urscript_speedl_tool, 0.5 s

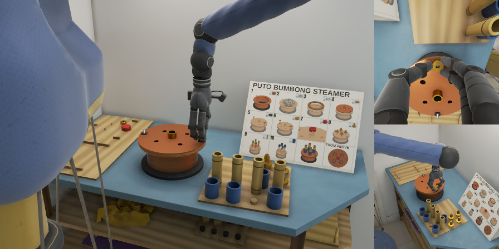R 52 554 1184, 1 100 -1, -35 -1 -94, 16, tips 0 -20 177, 15 19 178, -15 18 177. Base. Camera 696, 0 40 92, 100 0 0

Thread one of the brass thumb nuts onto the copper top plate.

speedl(in_tool([0.004, 0.002, 0.001, 0.00, -0.01, 1.78]), a=5)
rq_move(253)
set_thumb([0.000, 0.000, 0.000])
set_index([0.000, 0.000, 0.000])
set_middle([0.000, 0.000, 0.000])
set_base([0.000, 0.000, 0.000])
